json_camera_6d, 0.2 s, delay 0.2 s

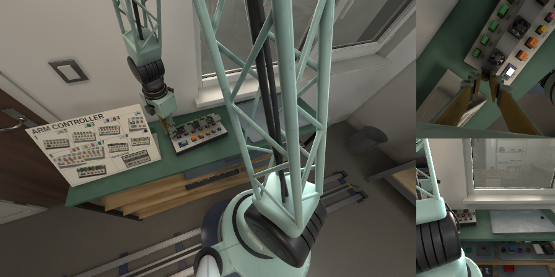R -199 -37 726, 0 58 81, 79 50 -35, 22. Base. Camera 1495, 0 -58 -82
{"arm": {"position": [-0.199, -0.037, 0.726], "rotation": [0.610, -0.645, 0.459, 0.792, 0.497, -0.354], "gripper": 0.022}, "base": [0.000, 0.000, 0.000]}

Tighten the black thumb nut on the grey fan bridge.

{"arm": {"position": [-0.200, -0.037, 0.726], "rotation": [0.967, -0.206, 0.147, 0.253, 0.789, -0.560], "gripper": 0.013}, "base": [0.000, 0.000, 0.000]}
